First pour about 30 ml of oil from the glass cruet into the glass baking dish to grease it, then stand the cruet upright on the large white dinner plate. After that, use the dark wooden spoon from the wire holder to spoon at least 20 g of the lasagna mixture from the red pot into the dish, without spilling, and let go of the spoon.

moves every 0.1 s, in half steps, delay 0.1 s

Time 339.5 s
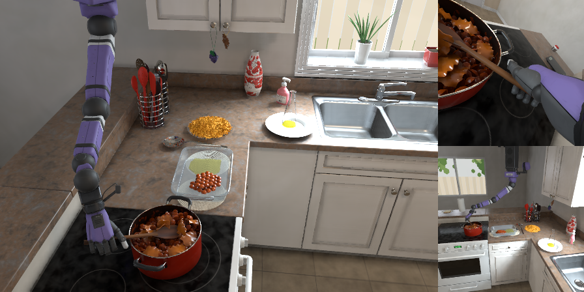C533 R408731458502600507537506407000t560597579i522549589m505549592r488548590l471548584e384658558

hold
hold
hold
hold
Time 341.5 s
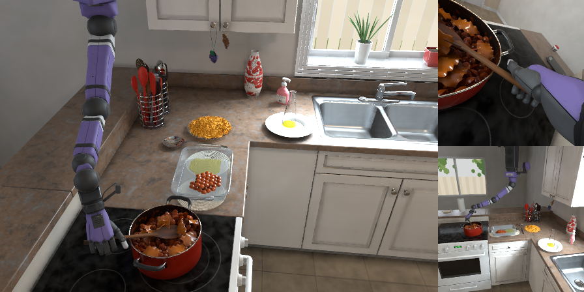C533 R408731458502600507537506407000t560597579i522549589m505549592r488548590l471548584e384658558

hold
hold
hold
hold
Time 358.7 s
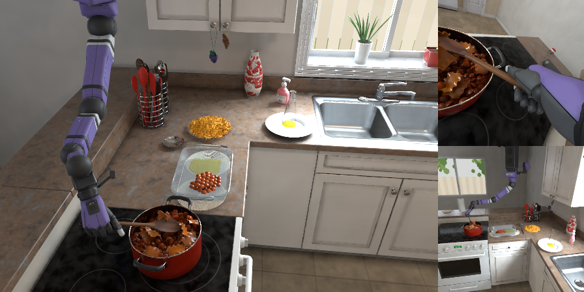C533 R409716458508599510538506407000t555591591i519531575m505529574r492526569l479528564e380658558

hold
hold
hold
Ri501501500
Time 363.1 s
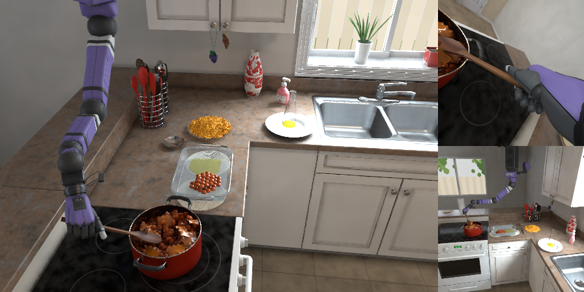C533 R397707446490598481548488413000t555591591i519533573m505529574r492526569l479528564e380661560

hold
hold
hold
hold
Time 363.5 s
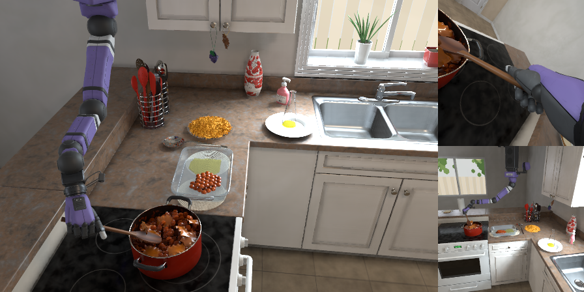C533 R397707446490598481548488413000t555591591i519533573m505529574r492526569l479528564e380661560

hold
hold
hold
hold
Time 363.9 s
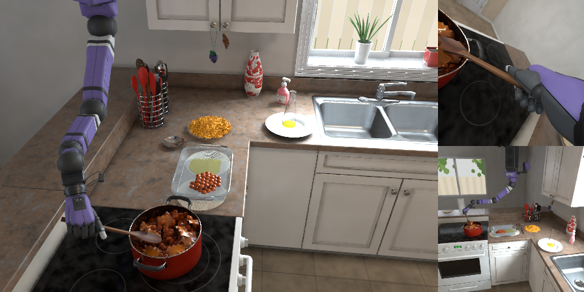C533 R397707446490598481548488413000t555591591i519532573m505529574r492526569l479528564e380661560

hold
hold
hold
hold
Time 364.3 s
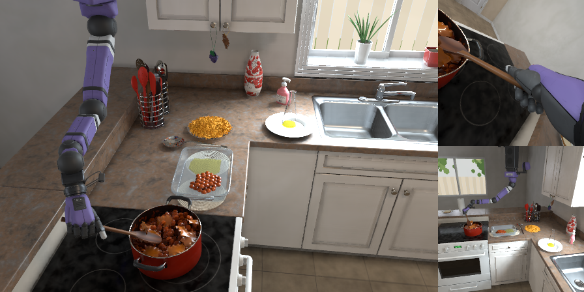C533 R397707446490598481548488413000t555591591i519532573m505529574r492526569l479528564e380661560

hold
hold
hold
hold
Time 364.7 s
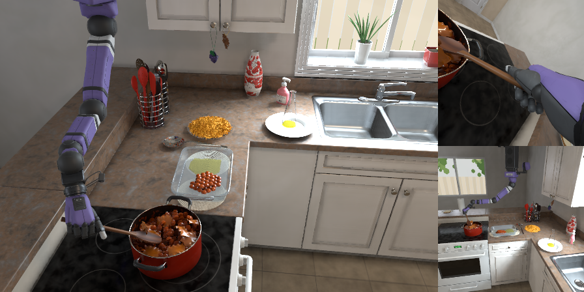C533 R397707446490598481548488413000t555591591i519532573m505529574r492526569l479528564e380661560

hold
hold
R509504513497498495500
R516508525494498490500
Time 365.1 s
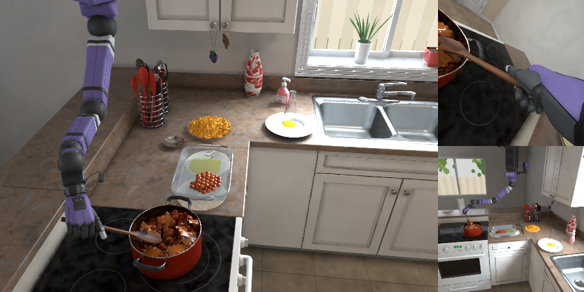C533 R397707446490598481548488413000t555591591i519532573m505529574r492526569l479528564e380661560

R522514534491498487500
R523510531489498487500
R522514528488496489500
R519516521486496488500
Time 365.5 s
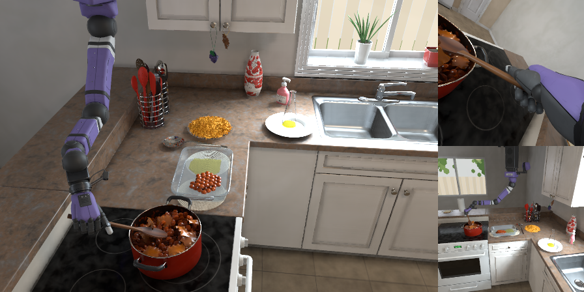C533 R400709450497597476548481415000t555591591i519532573m505529574r492526569l479528564e379669568

R515520514484494488500
R510524509482492489500
R505526503482490491500
R506528501482490491500
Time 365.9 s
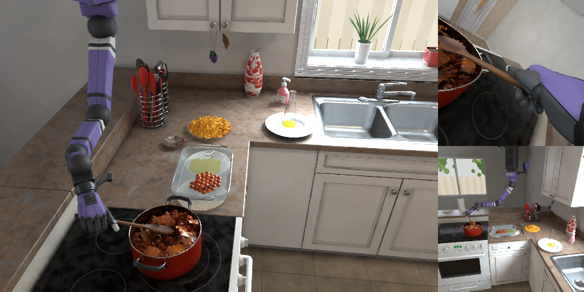C533 R405713454506594465550467420000t555591591i519532573m505529574r492526569l479528564e378674574

R505522497484492492500
R504518493487494495500
R498506485492496498500
R493496478498498501500
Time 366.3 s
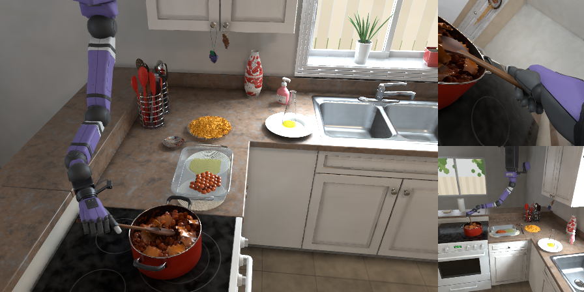C533 R406717454512589456552457426000t555591591i519532573m505529574r492526569l479528564e377675575

R490490475501500504500
R492488475502502507500
R491486479504504509500
R490482481506506510500
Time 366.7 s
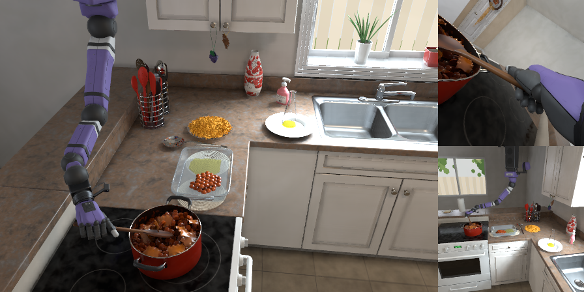C533 R404716449511589455553457427000t555592591i519532572m505529574r492526569l479528564e376671570

R486476488509508513500
R488470499511510515500
R488468505512510517500
R488468505512512517500
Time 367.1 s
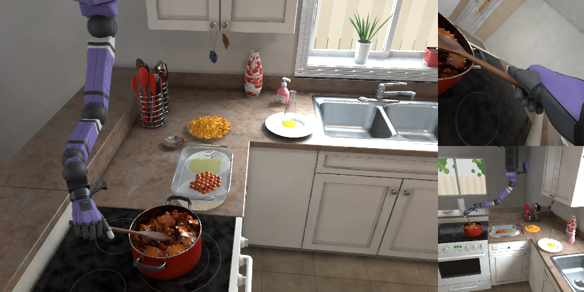C533 R401712446501592460553465423000t555591591i519532572m505529574r492526569l479528564e378670568

R487466503512512517500
R490468506513510516500
R488472505513510514500
R491478504510508511500
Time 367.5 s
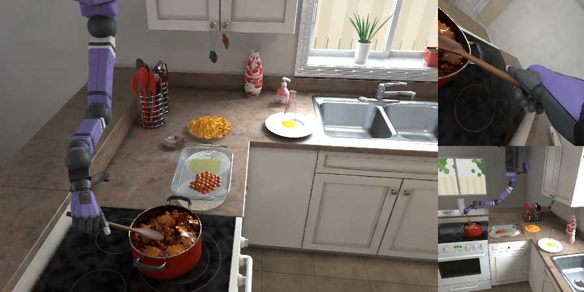C533 R399706448489594467550476417000t555591591i519532572m505529574r492526569l479528564e381670568

R497488503506504508500
hold
hold
hold
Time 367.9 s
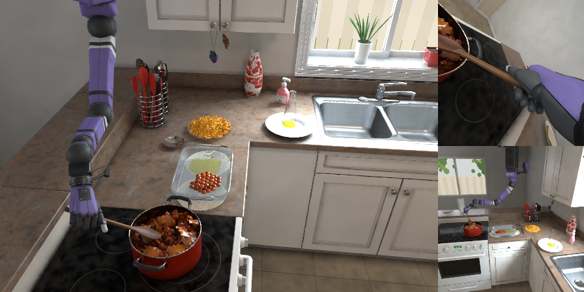C533 R397703449482595473548485414000t555591591i519532572m505529574r492526569l479528564e383669567

hold
hold
hold
hold
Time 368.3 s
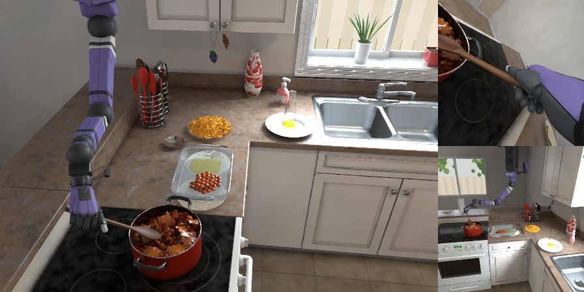C533 R397703449481594473548485414000t555591591i519532572m505529574r492526569l479528564e383669567

hold
hold
hold
hold
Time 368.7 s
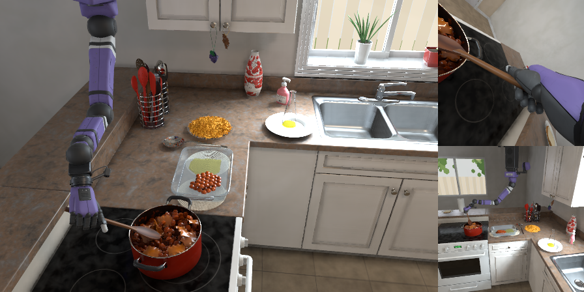C533 R397703449481594473548485414000t555591591i519532572m505529574r492526569l479528564e383669567

hold
hold
hold
hold
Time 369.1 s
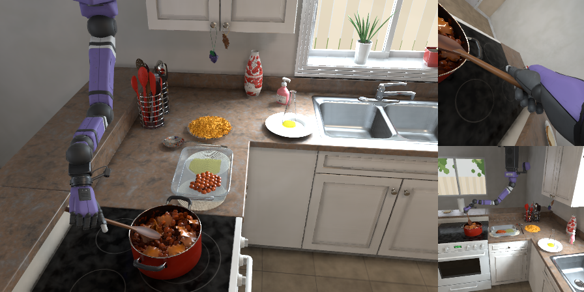C533 R397703449481594473548485414000t555591591i519532572m505529574r492526569l479528564e383669567

hold
hold
hold
hold
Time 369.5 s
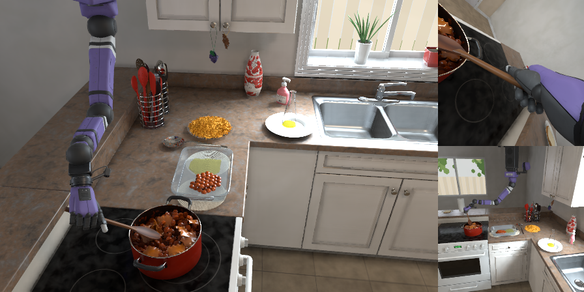C533 R397703449481594473548485414000t555591591i519532572m505529574r492526569l479528564e383669567

hold
hold
hold
hold
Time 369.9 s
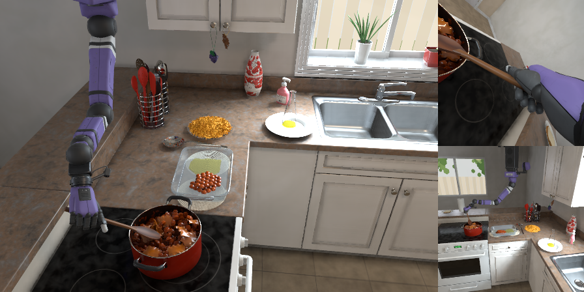C533 R397703449481594473548485414000t555591591i519532572m505529574r492526569l479528564e383669567

hold
hold
hold
hold
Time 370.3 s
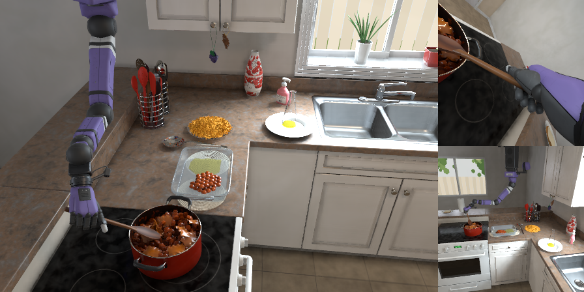C533 R397703449481594473548485414000t555591591i519532572m505529574r492526569l479528564e383669567

hold
hold
hold
hold
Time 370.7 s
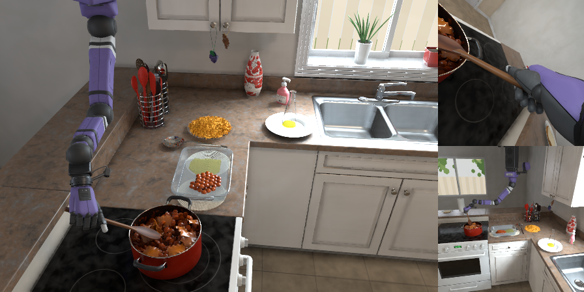C533 R397703449481594473548485414000t555591591i519532572m505529574r492526569l479528564e383669567

hold
hold
hold
hold
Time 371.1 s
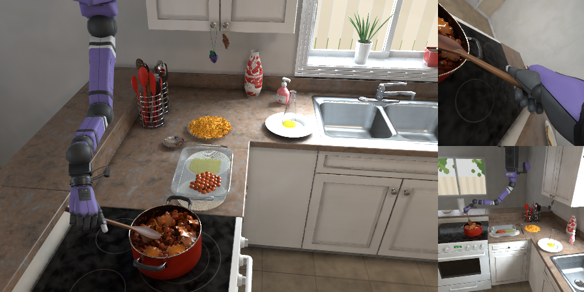C533 R397703449481594473548485414000t555591591i519532572m505529574r492526569l479528564e383669567

hold
hold
hold
hold
